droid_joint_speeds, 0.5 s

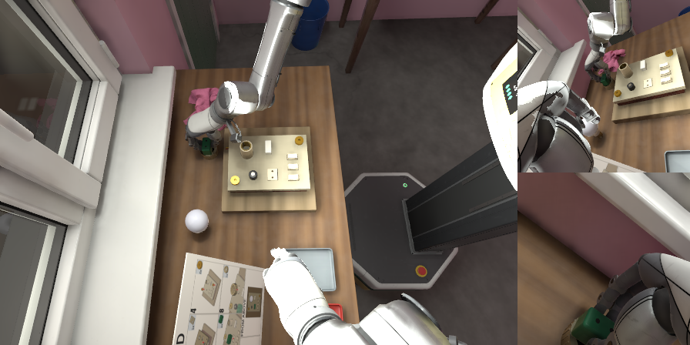R joints 81 34 -123 80 33 -35 112, 755 -129 56, 1 0 -100, 100 2 1, 21, tips 16 32 134, 25 70 135, 7 69 135, -11 43 69. L joints 118 82 -136 130 104 -15 -10, 533 269 288, 0 0 -100, -50 86 0, 74, tips 9 10 133, 16 -112 134, 6 -47 80, -11 -43 71. Torso joints 800. Base. Camera 578 290 871, 2 -37 -93, -100 0 -3

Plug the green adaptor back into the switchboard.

[0.00, 0.00, 0.00, 0.00, 0.00, 0.00, 0.00, 0.95, 0.000, 0.007, -0.002, -0.001, -0.007, -0.002, -0.001, -0.005, -0.003, 0.000, 0.001, -0.009, 0.00, 0.00, 0.00, 0.00, 0.00, 0.00, 0.00, 0.29, 0.000, 0.000, 0.000, 0.000, 0.000, 0.000, 0.000, 0.000, 0.000, 0.000, 0.000, 0.000, 0.000, 0.000, 0.000, 0.000]
